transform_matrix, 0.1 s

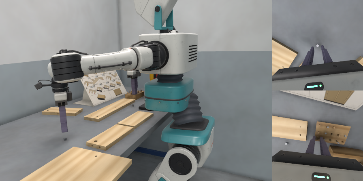R 442 -408 54, 0 0 -100, 1 -100 0, 20. L 414 334 59, -1 0 -100, 71 -71 -1, 32. Base. Camera -290 1016 420, 44 -87 -21, -89 -45 -3
right matrix: 1.000 0.007 -0.003 0.442 0.007 -1.000 -0.004 -0.408 -0.003 0.004 -1.000 0.054; gripper: 0.020
left matrix: 0.709 0.705 -0.008 0.414 0.705 -0.709 0.001 0.334 -0.005 -0.006 -1.000 0.059; gripper: 0.032
base: 0.000 0.000 0.000

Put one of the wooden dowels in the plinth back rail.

right matrix: 1.000 0.006 -0.001 0.442 0.006 -1.000 -0.003 -0.408 -0.001 0.003 -1.000 0.049
left matrix: 0.709 0.705 -0.007 0.414 0.705 -0.709 0.001 0.334 -0.004 -0.005 -1.000 0.059
